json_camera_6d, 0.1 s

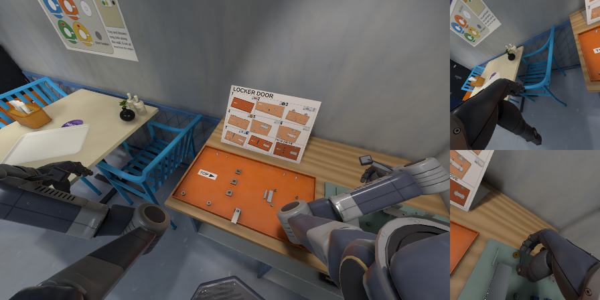R 502 126 609, -1 68 73, 54 -61 58, 27, tips 15 26 124, 24 68 126, 7 68 125, -10 40 67, -21 40 59. L -424 114 503, 0 69 73, 19 71 -67, 96, tips 15 12 123, 21 -106 124, 4 -106 125, -13 -107 122, -28 -104 102. Base. Camera 667, 0 -68 -73
{"right": {"position": [0.502, 0.126, 0.609], "rotation": [-0.840, -0.399, 0.369, 0.543, -0.610, 0.577], "gripper": 0.027, "thumb": [0.015, 0.026, 0.124], "index": [0.024, 0.068, 0.126], "middle": [0.007, 0.068, 0.125], "ring": [-0.010, 0.040, 0.067], "little": [-0.021, 0.040, 0.059]}, "left": {"position": [-0.424, 0.114, 0.503], "rotation": [0.981, -0.139, 0.132, 0.192, 0.715, -0.672], "gripper": 0.096, "thumb": [0.015, 0.012, 0.123], "index": [0.021, -0.106, 0.124], "middle": [0.004, -0.106, 0.125], "ring": [-0.013, -0.107, 0.122], "little": [-0.028, -0.104, 0.102]}, "base": [0.000, 0.000, 0.000]}

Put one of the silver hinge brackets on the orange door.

{"right": {"position": [0.564, 0.132, 0.605], "rotation": [-0.892, -0.333, 0.307, 0.452, -0.648, 0.613], "gripper": 0.028, "thumb": [0.015, 0.025, 0.124], "index": [0.024, 0.069, 0.126], "middle": [0.007, 0.068, 0.125], "ring": [-0.010, 0.040, 0.066], "little": [-0.022, 0.040, 0.059]}, "left": {"position": [-0.424, 0.114, 0.503], "rotation": [0.981, -0.139, 0.132, 0.192, 0.715, -0.672], "gripper": 0.096, "thumb": [0.015, 0.012, 0.123], "index": [0.021, -0.106, 0.124], "middle": [0.004, -0.106, 0.125], "ring": [-0.013, -0.107, 0.122], "little": [-0.028, -0.104, 0.102]}, "base": [0.000, 0.000, 0.000]}
